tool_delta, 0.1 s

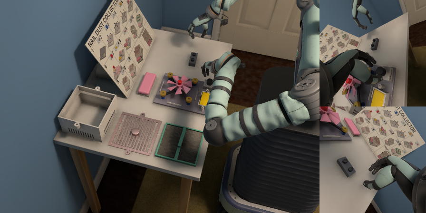R 180 1069 1261, 0 100 0, -100 0 -2, 30, tips 13 18 104, 20 60 105, 5 60 105. L 219 1096 1024, 1 100 2, 52 1 -85, 37, tips 12 -15 104, 20 -64 105, 5 -64 105. Base. Camera 1166, 1 78 62, 100 -1 0

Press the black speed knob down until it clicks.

R500500500500500500501t500500500i500500500m500500500 L500500500500500500501t500500500i500500500m500500500 B500500500
